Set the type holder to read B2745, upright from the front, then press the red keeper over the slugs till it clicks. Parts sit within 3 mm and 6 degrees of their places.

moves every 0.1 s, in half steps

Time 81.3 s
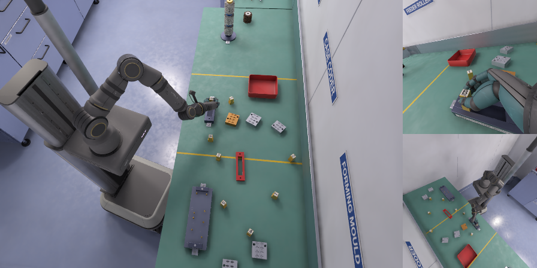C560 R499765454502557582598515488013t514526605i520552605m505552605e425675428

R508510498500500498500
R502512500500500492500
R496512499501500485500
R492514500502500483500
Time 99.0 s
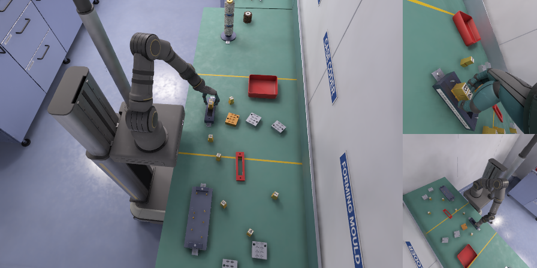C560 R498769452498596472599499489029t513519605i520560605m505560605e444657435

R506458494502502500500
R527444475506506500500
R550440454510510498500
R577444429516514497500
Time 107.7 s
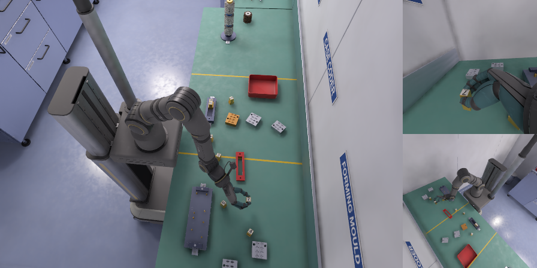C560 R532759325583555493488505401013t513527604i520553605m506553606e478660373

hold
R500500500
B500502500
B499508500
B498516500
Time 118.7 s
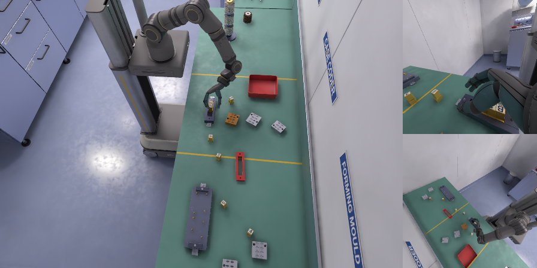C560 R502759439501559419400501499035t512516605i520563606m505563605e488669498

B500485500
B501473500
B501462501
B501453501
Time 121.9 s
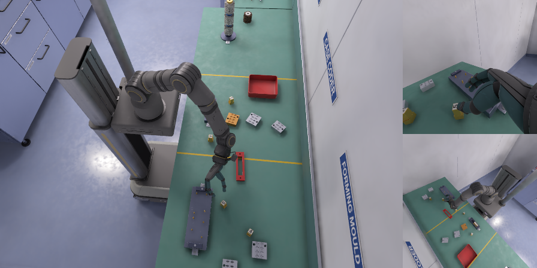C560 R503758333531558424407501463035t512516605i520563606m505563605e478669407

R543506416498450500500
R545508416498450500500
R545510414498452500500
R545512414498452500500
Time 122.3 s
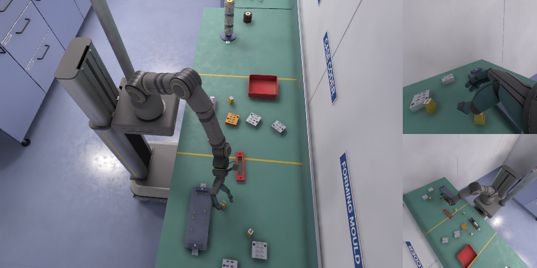C560 R512760319551557436422500438035t512516605i520563606m505563605e478672403

R543514420498456498500
R538516430500460498500
R529516444500468498500
R522516459500476500500
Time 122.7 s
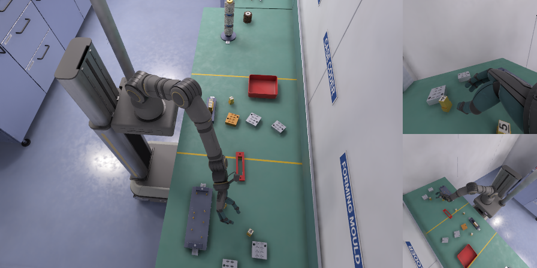C560 R518762309563556447435500424035t512516605i520563606m505563605e478677396

R513514475500484500500
hold
hold
hold
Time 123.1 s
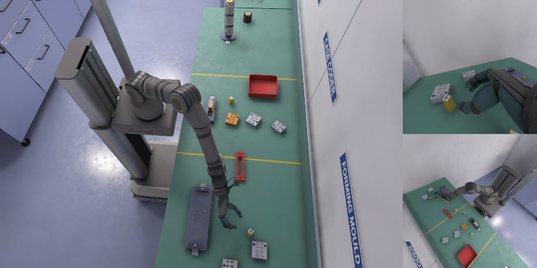C560 R520764305567557452442500418035t512516605i520563606m505563605e477680394

hold
hold
R523502485
R542506472
R560514461
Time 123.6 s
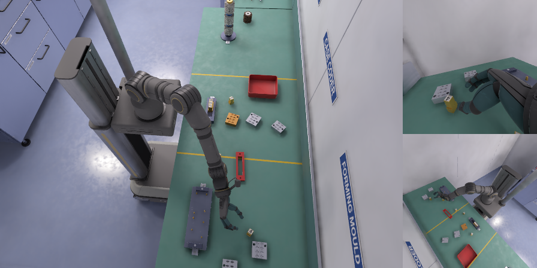C560 R522764303567556452442500418035t512516605i520563606m505563605e478682393

R562522459498500500500t500505500i500495500m500497500
R554530465t500507500i500493500m500495500
R542534472t500507500i500493500m500495500
R527534483t500506500i500492500m500495500
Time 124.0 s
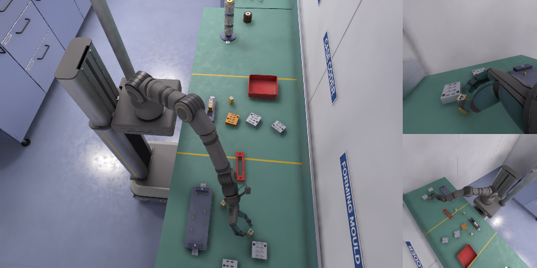C560 R530767298567556452442500418026t512521605i520558606m505560605e480693391

R515528491t500505500i500493500m500495500
R506518496t500505500i500492500m500495500
Rt500501500i500498499m500494500
Rm500494500
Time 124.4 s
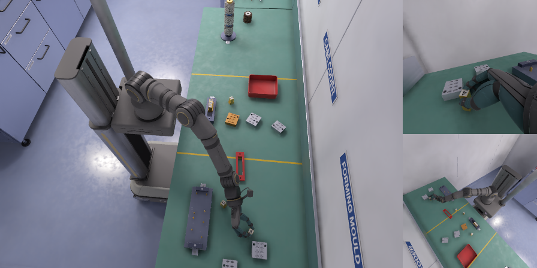C560 R533771296567556452442499418015t512525605i521552607m505554606e480698390

Rt500504499i499494499m500499500
Rt501511497i499492498m500498498
Rt501517495i498490497m500496497
Rt502519494i498489497m499493497
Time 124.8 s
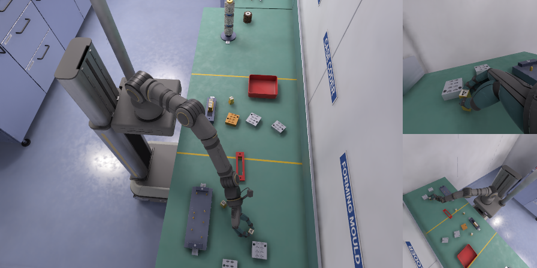C560 R533772297567556452442499418013t513525605i521551606m506552605e480698390

hold
Ri498489496
Rm500494497
R500498500
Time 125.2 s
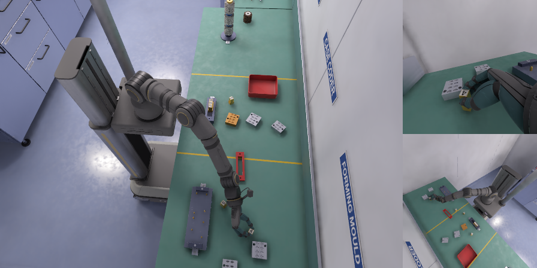C560 R533772296567556452442500418013t513525605i521550606m505552605e480698390

R500484500500502500500
R498468504500504500500
R491452520502512498500
R482448537502520498500
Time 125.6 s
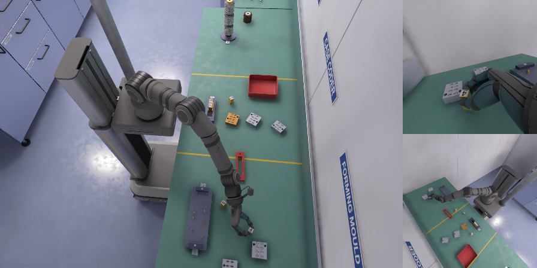C560 R532767298566556450440500420013t511526605i521550606m505552605e480695391

R475456547504526498500
R475466547502526500500
R480480535502520500500
hold
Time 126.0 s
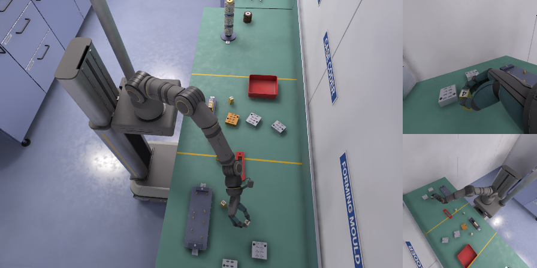C560 R528762304560556443430501429013t511526605i521550606m505552605e481686395

hold
hold
hold
hold
B499505500
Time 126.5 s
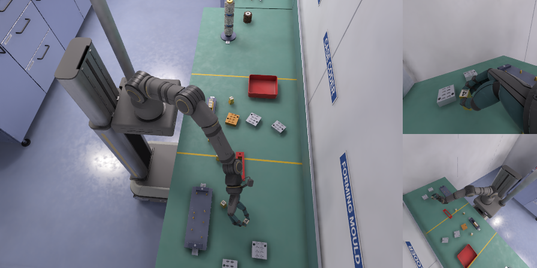C560 R528762305559556442429502429013t511526605i521550606m505552605e481685396

Rt505518494 B498515500
B496527500
B494537500
B493546500
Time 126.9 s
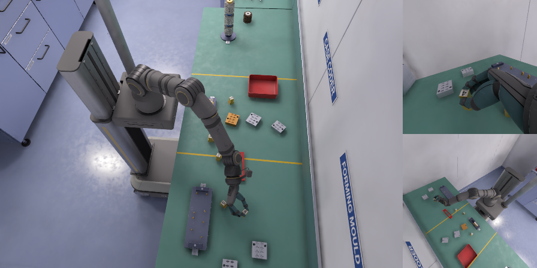C560 R528762314559556442429502429013t512526605i521550606m505552605e480685405

B491554500
B490562501
B489567501
B490570500
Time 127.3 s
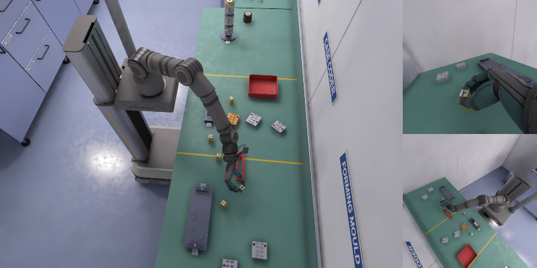C560 R527762338559556442429502429013t512526605i521550606m505552605e479685429

B489571500
B489571500
R500498500 B489570501
B490566500
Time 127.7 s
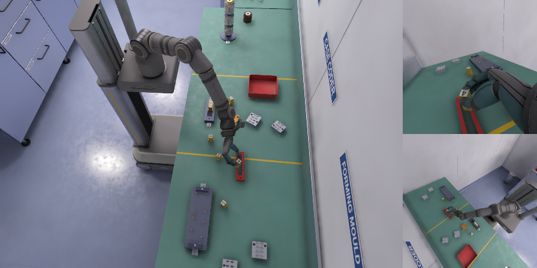C560 R526762371559556442429502429013t512526605i521550606m505552605e478685458

B491560500
B492552500
B493544501
B494534501
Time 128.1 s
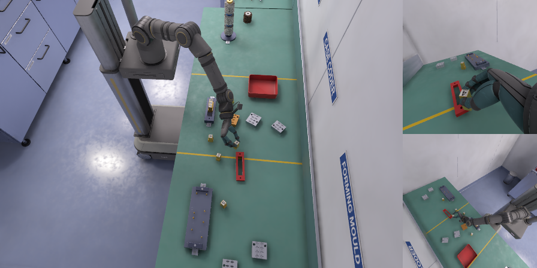C560 R525762392559556442429501429013t512526605i521550606m505552605e478685481

B496524500
B498513500
hold
hold
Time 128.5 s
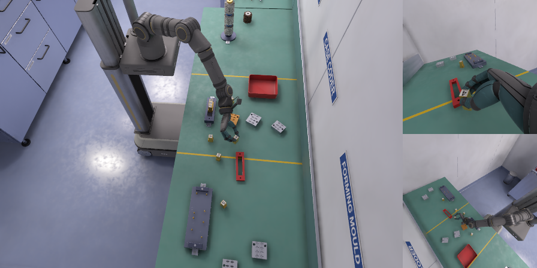C560 R525762397559556442429501429013t512526605i521550606m505552605e477685488

hold
hold
R498498502
R492498508500508500500
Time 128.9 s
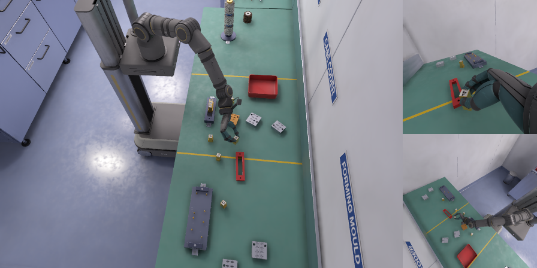C560 R525762397559556442429502429013t512526605i521550606m505552605e477685487

R485498517502516498500
R474500532502526498500
R465502546504536498500
R456502561504544498500
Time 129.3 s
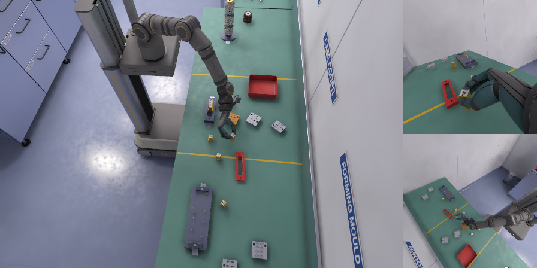C560 R521762401552556435420503439013t512526605i521550606m505552605e478683489

R452500571504550496500
R447496581504554496500
R447492587504554496500
R448486593504556496500
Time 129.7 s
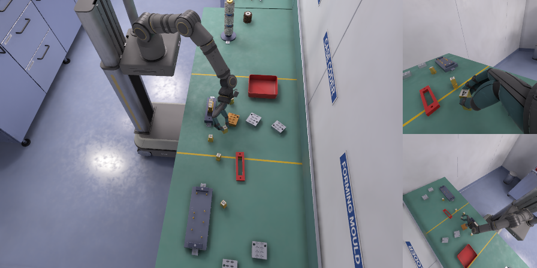C560 R512762413533557425407506463013t512526605i521550606m505552605e478680492

R448484599504556494500
R448482603502556494500
R449480607502556494500
R454486601502552496500
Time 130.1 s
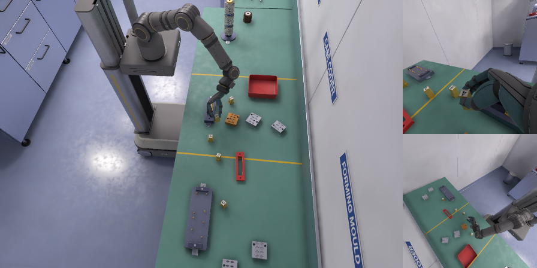C560 R504759428513557419401510492013t512526605i521550606m505552605e478676496

R460492594502546496500t505518494
R471508574502534496500
R479518553500524498500
R488520529500514498500
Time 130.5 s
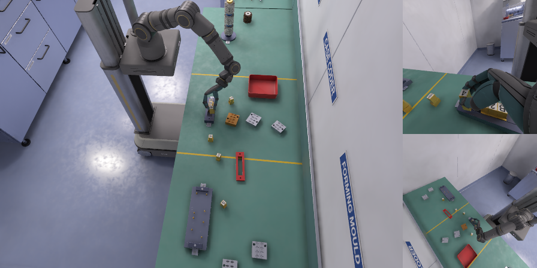C560 R499760439500558418401512509013t513526605i521550606m505552605e478674498

R495514514500508500500
hold
hold
hold
hold
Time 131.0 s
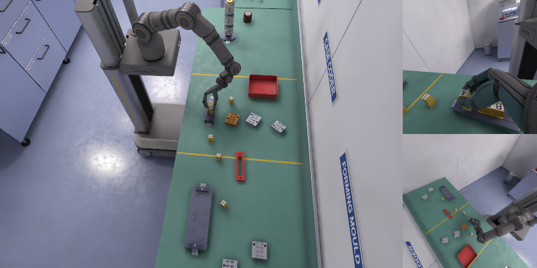C560 R498761440497558418401512512013t513526605i521550606m505552605e479675498

R498500502
R498504506498504498500
R495506510496506496500
R495508512496508496500
R495510512496508494500
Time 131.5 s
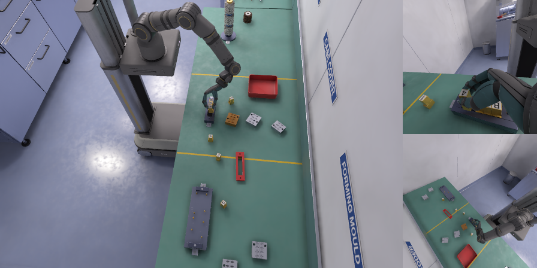C560 R498762442495556417402514515013t513526605i521550606m505552605e479676499

R496510508
R494512506
R492512502
R490512501
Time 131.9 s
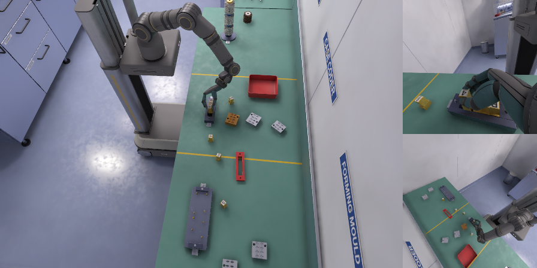C560 R497764443495556417403515516013t513526605i521550606m505552605e480677499

R490512501
R492512502500500504500
R498512500502500508500
R504512498503500514500
